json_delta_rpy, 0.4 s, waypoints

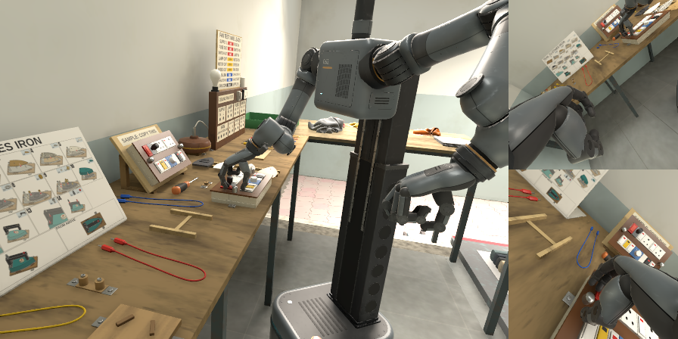R 473 -12 69, 0 0 -100, 85 -52 0, 41, tips 16 18 123, 26 76 124, 6 75 125, -13 40 66. L 348 608 200, 0 -1 -100, -77 64 0, 11, tips 17 -27 108, 26 -66 109, 6 -44 75, -13 -40 67. Base. Camera 817 999 463, -36 -88 -30, -93 36 6

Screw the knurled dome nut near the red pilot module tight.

{"right": {"position": {"x": 0.7, "y": 0.2, "z": 28.7}, "rotation": {"roll": 0.1, "pitch": 0.1, "yaw": 24.0}, "thumb": {"thumb_x": 0.2, "thumb_y": 0.1, "thumb_z": 0.0}, "index": {"index_x": 0.1, "index_y": -0.1, "index_z": 0.0}, "middle": {"middle_x": 0.0, "middle_y": 0.1, "middle_z": 0.0}, "ring": {"ring_x": -0.1, "ring_y": 0.0, "ring_z": 0.2}}, "left": {"position": {"x": 0.7, "y": 0.1, "z": 0.6}, "thumb": {"thumb_x": 0.0, "thumb_y": -0.1, "thumb_z": 0.0}, "index": {"index_x": -0.1, "index_y": 0.0, "index_z": 0.0}, "middle": {"middle_x": 0.0, "middle_y": 0.0, "middle_z": 0.1}, "ring": {"ring_x": 0.0, "ring_y": 0.0, "ring_z": 0.1}}}
